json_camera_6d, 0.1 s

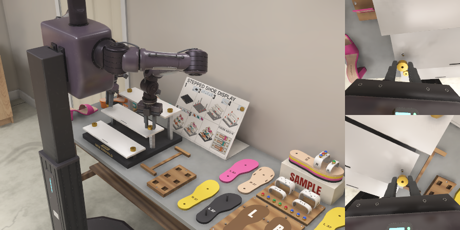R -105 52 1896, 0 88 48, 95 15 -27, 27. L -334 -63 2104, -12 91 41, 54 40 -74, 27. Base. Camera 1106, 1 -88 -48
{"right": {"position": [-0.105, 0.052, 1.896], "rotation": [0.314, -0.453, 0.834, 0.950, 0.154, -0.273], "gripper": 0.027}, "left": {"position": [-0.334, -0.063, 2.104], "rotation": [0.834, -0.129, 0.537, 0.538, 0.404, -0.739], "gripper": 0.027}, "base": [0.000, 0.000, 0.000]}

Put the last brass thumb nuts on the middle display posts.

{"right": {"position": [-0.105, 0.052, 1.897], "rotation": [0.314, -0.453, 0.834, 0.949, 0.154, -0.274], "gripper": 0.000}, "left": {"position": [-0.333, -0.063, 2.105], "rotation": [0.834, -0.129, 0.537, 0.539, 0.403, -0.740], "gripper": 0.000}, "base": [0.000, 0.000, 0.000]}
